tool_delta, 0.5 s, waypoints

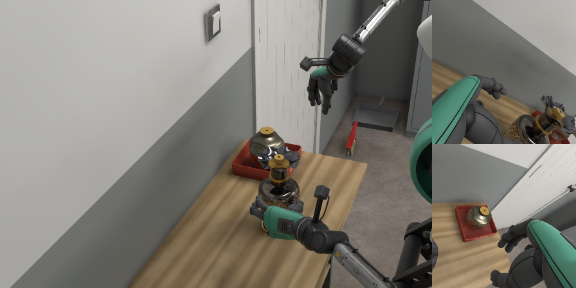R 241 757 1388, 0 100 -1, -29 1 96, 38, tips 15 20 124, 24 73 126, 6 74 125, -10 40 66, -21 39 59. L 109 882 1136, 8 31 95, 100 2 -9, 80, tips 15 1 124, 24 -94 125, 7 -95 125, -10 -40 66, -22 -39 60. Base. Camera 1094, -3 53 85, 100 5 0

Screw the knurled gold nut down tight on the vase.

done
